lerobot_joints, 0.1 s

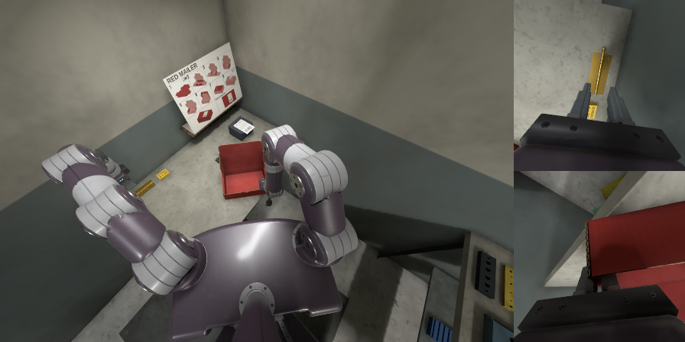R joints -16 42 57 92 12 -48 4, 426 -119 38, 61 1 -80, -1 100 0, 13. L joints 42 65 8 63 0 38 -91, 468 552 118, 8 7 -99, 75 66 11, 32. Torso joints 802. Base. Camera 9 -7 865, 50 -7 -86, -14 -99 0
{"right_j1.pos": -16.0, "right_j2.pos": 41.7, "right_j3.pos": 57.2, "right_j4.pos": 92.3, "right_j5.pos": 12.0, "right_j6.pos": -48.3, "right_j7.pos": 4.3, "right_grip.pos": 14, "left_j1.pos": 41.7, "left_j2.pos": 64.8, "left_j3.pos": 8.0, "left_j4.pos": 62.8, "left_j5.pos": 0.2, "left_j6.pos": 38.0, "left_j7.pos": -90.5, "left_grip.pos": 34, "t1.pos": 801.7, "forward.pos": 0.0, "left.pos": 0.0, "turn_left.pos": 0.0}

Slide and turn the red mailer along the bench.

{"right_j1.pos": -16.1, "right_j2.pos": 42.0, "right_j3.pos": 57.2, "right_j4.pos": 92.0, "right_j5.pos": 12.2, "right_j6.pos": -48.4, "right_j7.pos": 4.2, "right_grip.pos": 0, "left_j1.pos": 41.2, "left_j2.pos": 70.6, "left_j3.pos": 7.5, "left_j4.pos": 57.9, "left_j5.pos": 0.1, "left_j6.pos": 37.5, "left_j7.pos": -90.0, "left_grip.pos": 34, "t1.pos": 801.5, "forward.pos": 0.1, "left.pos": 0.1, "turn_left.pos": 0.0}
